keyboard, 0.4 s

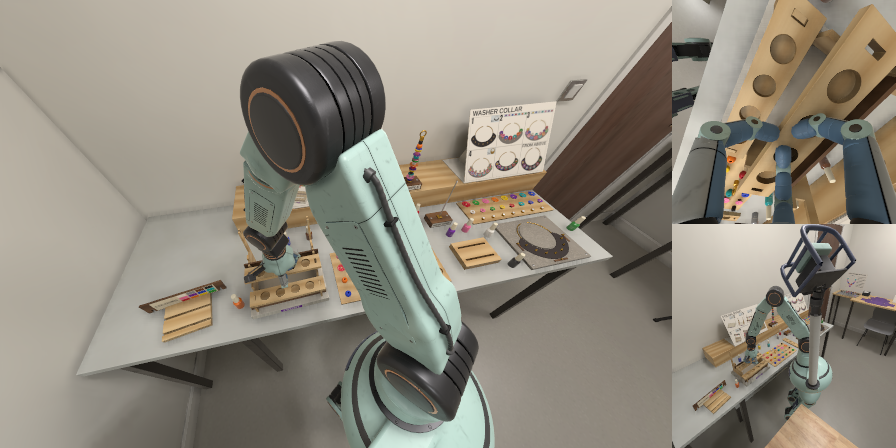R -165 640 354, -3 99 12, -26 -12 96, 17, tips 0 -14 132, 17 8 132, -15 8 132. Base. Head -43 49. Camera 1557, 0 75 66, 100 0 0

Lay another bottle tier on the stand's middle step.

> f6 w1 x15
